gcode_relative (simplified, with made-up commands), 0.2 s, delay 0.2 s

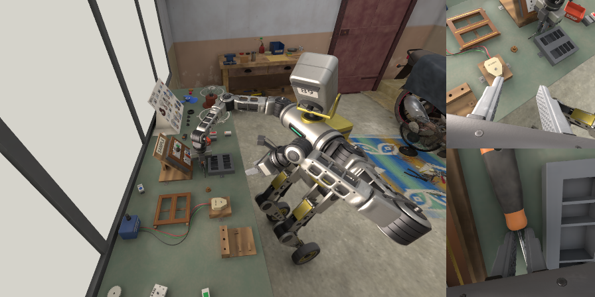R 517 -223 18, 0 -3 -100, -99 11 0, 13. L 392 130 281, 36 -58 -73, -85 -52 0, 46. Base. Camera 652 597 808, -23 -74 -63, -94 34 -5

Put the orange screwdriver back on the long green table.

T1 G91 G1 X0.1 Y0.3 Z38.7
